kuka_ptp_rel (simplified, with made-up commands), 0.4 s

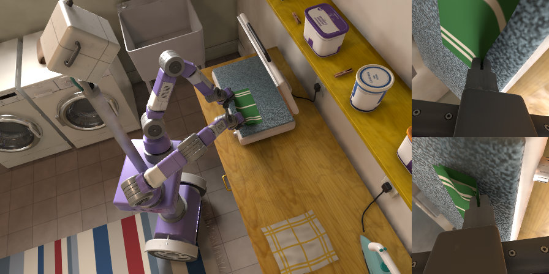R joints -33 66 19 84 103 -18 -15, 456 321 114, 35 55 -76, -75 -32 -58, 2. L joints 25 19 -9 128 -127 31 23, 387 488 111, 36 55 -75, -74 -32 -59, 2. Torso joints 203. Camera 555 -666 1529, -17 52 -84, 98 12 -13

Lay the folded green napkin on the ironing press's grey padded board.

R: PTP_REL {A1 -0.08, A2 -0.03, A3 -0.11, A4 0.04, A5 -0.16, A6 0.10, A7 0.19}
R: GRIP(21.8)
L: PTP_REL {A1 0.05, A2 -0.02, A3 0.06, A4 0.07, A5 -0.23, A6 0.10, A7 0.22}
L: GRIP(21.9)
